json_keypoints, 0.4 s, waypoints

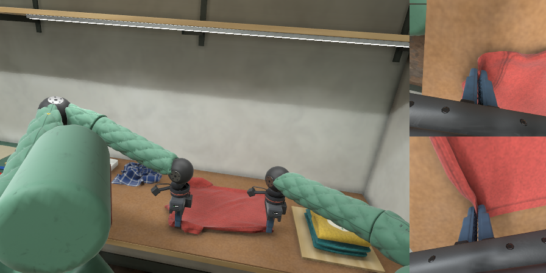R 767 -159 23, 0 0 -100, 92 40 -1, 4. L 585 125 35, 0 0 -100, 91 41 -1, 4. Base. Camera -99 -338 680, 82 46 -35, 51 -86 7
{"right": {"points": [767.8, -158.5, 142.7, 756.0, -163.8, 22.8, 778.4, -154.1, 22.7]}, "left": {"points": [585.4, 125.8, 155.3, 595.8, 130.5, 35.2, 573.9, 120.5, 35.4]}, "base": [0.0, 0.0, 0.000]}

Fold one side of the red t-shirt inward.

{"right": {"points": [782.4, -150.7, 159.3, 764.4, -159.2, 40.2, 788.0, -149.1, 38.7]}, "left": {"points": [611.0, 137.5, 188.4, 614.6, 138.7, 68.0, 595.6, 130.1, 69.2]}}
